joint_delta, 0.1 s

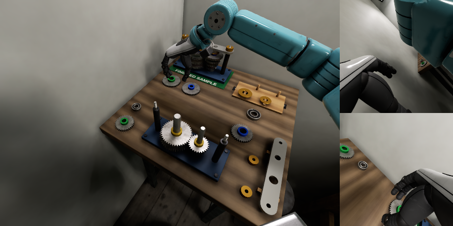R joints 89 42 -68 87 83 -66 -4, 610 -169 97, -1 0 -100, 68 73 0, 43, tips 15 18 124, 24 76 125, 6 76 125. L joints -27 21 117 142 141 -101 -23, 151 360 206, 42 -23 -88, -77 42 -48, 96, tips 15 12 123, 21 -106 124, 4 -106 125. Torso joints 224. Base. Head -16 50. Camera 178 -21 433, 62 -18 -76, -27 -96 0

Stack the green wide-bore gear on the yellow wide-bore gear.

R493441482384452542518500t500500500i500500500m500499500 L500500500499500500500500 B500500500
